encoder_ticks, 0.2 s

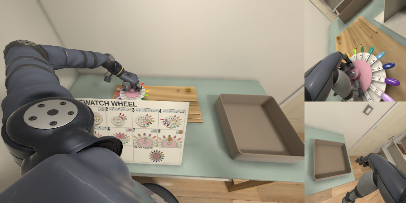R joints 103 52 -70 122 78 -98 67, 475 -183 417, 0 0 -100, 100 0 0, 96, tips 15 -12 123, 21 106 124, 4 106 125, -13 107 122, -28 104 102. L joints 68 85 -100 81 138 -44 -84, 428 504 59, -1 0 -100, -65 76 0, 20, tips 16 -22 107, 17 -70 108, 6 -44 67, -10 -41 60, -22 -40 54. Torso joints 720. Base. Head 43 51. Camera 106 51 645, 46 42 -78, 68 -74 0
3219,2635,1252,3432,2933,930,2806,96,15,-12,123,21,106,124,4,106,125,-13,107,122,-28,104,102,2822,3015,905,2970,3621,1544,1098,20,16,-22,107,17,-70,108,6,-44,67,-10,-41,60,-22,-40,54,720,0,0,2048,2532,2633

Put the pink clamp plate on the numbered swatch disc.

3219,2635,1252,3432,2933,930,2806,96,15,-12,123,21,106,124,4,106,125,-13,107,122,-28,104,102,2828,3021,909,2977,3611,1538,1109,20,17,-23,107,17,-72,108,6,-44,68,-10,-41,60,-21,-40,55,720,0,0,2048,2531,2632
